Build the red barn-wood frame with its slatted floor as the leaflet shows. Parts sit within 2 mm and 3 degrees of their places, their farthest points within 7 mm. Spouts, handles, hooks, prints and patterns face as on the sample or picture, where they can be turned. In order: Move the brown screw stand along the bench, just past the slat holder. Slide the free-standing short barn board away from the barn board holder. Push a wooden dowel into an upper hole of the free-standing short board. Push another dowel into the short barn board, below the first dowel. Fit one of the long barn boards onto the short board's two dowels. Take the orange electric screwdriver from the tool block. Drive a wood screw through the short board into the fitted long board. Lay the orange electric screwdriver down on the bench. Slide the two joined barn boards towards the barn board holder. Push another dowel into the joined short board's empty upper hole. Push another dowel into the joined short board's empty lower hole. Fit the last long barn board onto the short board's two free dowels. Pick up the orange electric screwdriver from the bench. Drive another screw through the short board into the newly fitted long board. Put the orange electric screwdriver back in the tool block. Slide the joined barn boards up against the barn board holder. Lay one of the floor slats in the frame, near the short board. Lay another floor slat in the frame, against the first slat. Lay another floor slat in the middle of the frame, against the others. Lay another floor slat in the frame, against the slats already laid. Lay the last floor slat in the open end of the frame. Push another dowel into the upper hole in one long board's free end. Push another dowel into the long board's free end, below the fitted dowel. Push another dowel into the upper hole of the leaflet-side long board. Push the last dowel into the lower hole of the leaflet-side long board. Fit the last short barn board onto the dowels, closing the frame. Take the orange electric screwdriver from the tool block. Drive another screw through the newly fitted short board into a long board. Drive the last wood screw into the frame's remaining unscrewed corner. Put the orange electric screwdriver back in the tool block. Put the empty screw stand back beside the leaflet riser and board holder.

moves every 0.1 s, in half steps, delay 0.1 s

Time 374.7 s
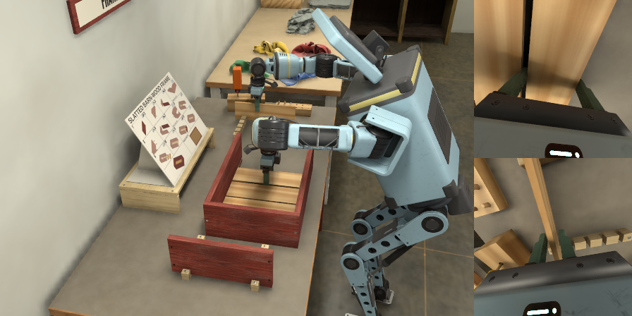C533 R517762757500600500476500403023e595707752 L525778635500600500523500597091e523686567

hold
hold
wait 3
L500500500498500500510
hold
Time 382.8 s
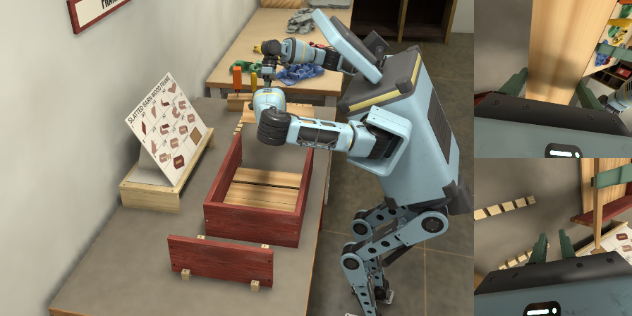C533 R525729720489589456479454414024e603703760 L536734683516576563518435574091e524681572

R479552597533500493500 L499602494465498508500
R479552595535500492500 L497606492463498508500
R481550592535500492500 L497606492465500508500
R481542582530500495500 L499592492469500507500e505518570
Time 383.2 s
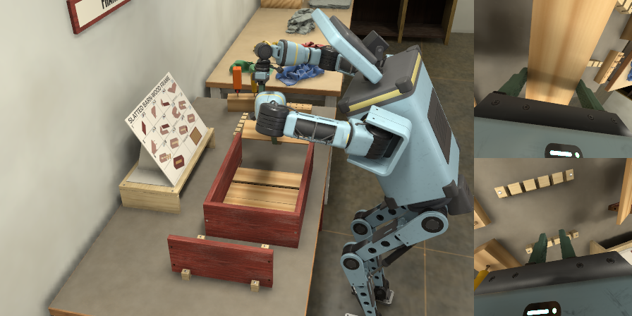C533 R520741741496598479476479405024e599701756 L536756682510590542521457588091e523682585

R485536569526500496500 L499578492473500506500e508514562
R489524546518500497500 L497552496481500505500
R492516528512500498500 L501534496487500504500
R494504511 L500510498
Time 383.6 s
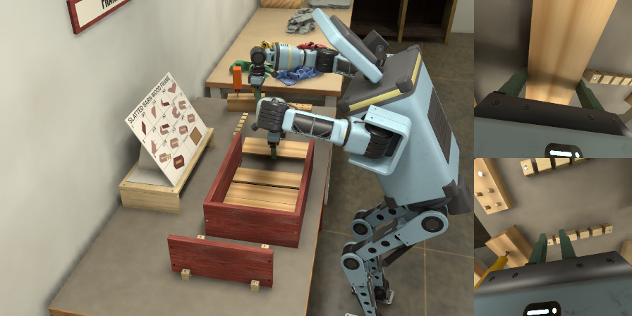C533 R518749756500600497476497403024e594701752 L535773680506597522523477595091e525686598

hold
L500500500
hold
hold
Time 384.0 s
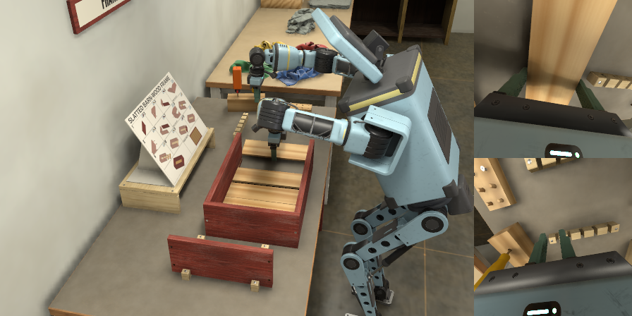C533 R517750758500600500476500403024e594701751 L535775680505598520523479595091e525686600

hold
L499502496
L499504492
L498508488
L500510486
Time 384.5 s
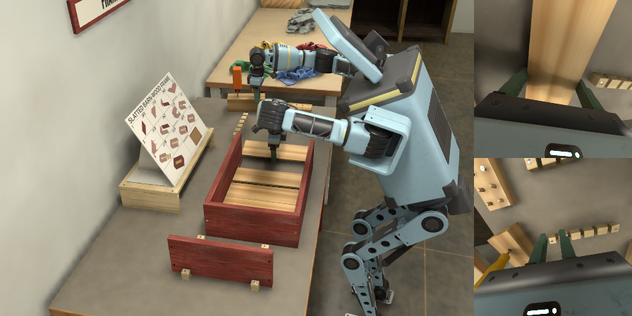C533 R517750758500600500476500403024e594701751 L535776679505598520523479595091e525687599

L500508486
L498502486
L496500488
L496498490
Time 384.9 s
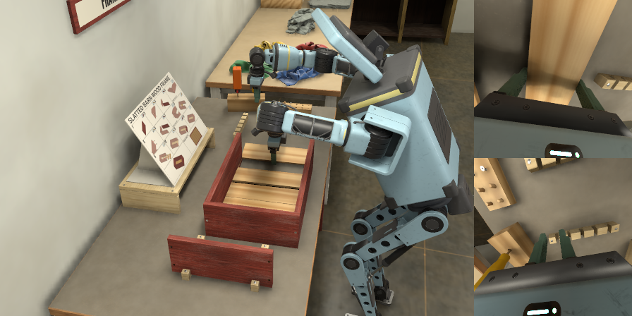C533 R517750758500600500476500403024e594701751 L535777676505598521523479595091e524687597

L499496494
L499494494
L497494494
L499494496496502501500
